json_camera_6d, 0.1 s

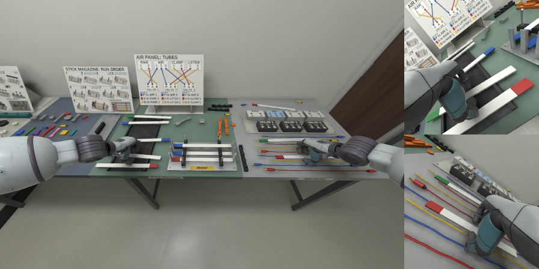R 535 123 724, 0 67 74, 0 -74 67, 14, tips 24 33 133, 26 82 134, 9 54 93. L -353 114 710, 0 67 74, -10 74 -67, 16, tips 24 -33 134, 26 -83 135, 9 -54 93. Base. Head 0 48. Camera 1437, 0 -67 -74
{"right": {"position": [0.535, 0.123, 0.724], "rotation": [-1.000, -0.005, 0.000, 0.004, -0.739, 0.674], "gripper": 0.014, "thumb": [0.024, 0.033, 0.133], "index": [0.026, 0.082, 0.134], "middle": [0.009, 0.054, 0.093]}, "left": {"position": [-0.353, 0.114, 0.710], "rotation": [0.995, 0.077, -0.069, -0.103, 0.738, -0.667], "gripper": 0.016, "thumb": [0.024, -0.033, 0.134], "index": [0.026, -0.083, 0.135], "middle": [0.009, -0.054, 0.093]}, "base": [0.000, 0.000, 0.000], "head": [-0.001, 0.836]}

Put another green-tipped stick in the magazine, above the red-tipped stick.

{"right": {"position": [0.536, 0.126, 0.726], "rotation": [-1.000, -0.004, 0.001, 0.004, -0.735, 0.678], "gripper": 0.012, "thumb": [0.024, 0.036, 0.134], "index": [0.026, 0.080, 0.136], "middle": [0.009, 0.054, 0.093]}, "left": {"position": [-0.353, 0.114, 0.710], "rotation": [0.995, 0.077, -0.069, -0.103, 0.738, -0.667], "gripper": 0.012, "thumb": [0.024, -0.037, 0.134], "index": [0.026, -0.079, 0.135], "middle": [0.008, -0.054, 0.094]}, "base": [0.000, 0.000, 0.000], "head": [0.000, 0.835]}
